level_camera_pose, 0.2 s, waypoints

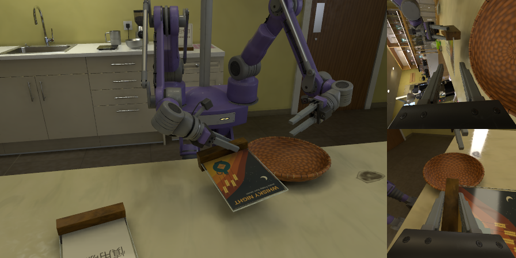R 113 409 819, 78 52 35, 35 10 -93, 29. L 311 370 862, -81 30 -51, 21 95 22, 36. Camera 535, -1 40 92, 100 1 0
R528602455578552535535510407029 L578592466419530449521595522036

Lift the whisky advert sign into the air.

R535599464578546542544507410000 L578593466419530449523595519036
